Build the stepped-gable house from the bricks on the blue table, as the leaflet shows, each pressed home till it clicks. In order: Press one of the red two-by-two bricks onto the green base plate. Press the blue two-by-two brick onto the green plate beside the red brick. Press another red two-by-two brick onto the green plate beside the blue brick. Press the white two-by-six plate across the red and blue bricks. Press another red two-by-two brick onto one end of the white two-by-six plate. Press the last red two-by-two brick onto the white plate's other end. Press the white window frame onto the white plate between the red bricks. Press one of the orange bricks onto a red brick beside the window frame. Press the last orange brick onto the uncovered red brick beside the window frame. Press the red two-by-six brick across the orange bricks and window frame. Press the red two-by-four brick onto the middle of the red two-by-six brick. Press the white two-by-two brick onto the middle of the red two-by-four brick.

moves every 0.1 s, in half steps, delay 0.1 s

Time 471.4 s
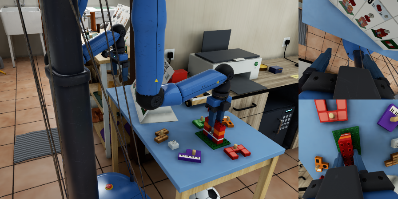C527 R576640468501600500411501455030e504591434 L466618542500600500561500421094e407581493

R500502500
hold
hold
R500498500500500500500
hold
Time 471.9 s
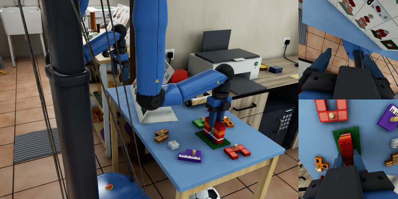C527 R576640468501600500411501455030e504591434 L466618542500600500561500421094e407581493

hold
R500500500
R500500500500500500522
hold
hold
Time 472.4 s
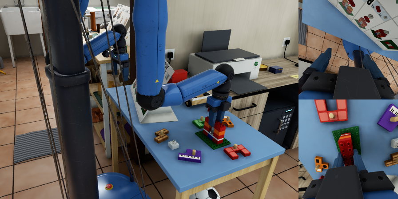C527 R576640468501600500411501455030e504591434 L466618542500600500561500421094e407581493

hold
R500500500
hold
R500498500
R499480498
R498458501
